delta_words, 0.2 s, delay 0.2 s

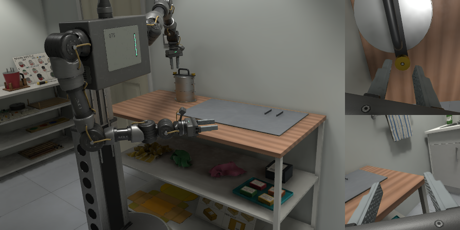R 143 506 1353, 100 0 7, 7 0 -100, 64. L -11 411 2269, 0 100 0, -87 0 -49, 33. Base. Camera 1438, -2 32 95, 100 7 0

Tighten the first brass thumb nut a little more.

R right 0 tipaway 0 L right 18 up 16 near 13 ccw 38
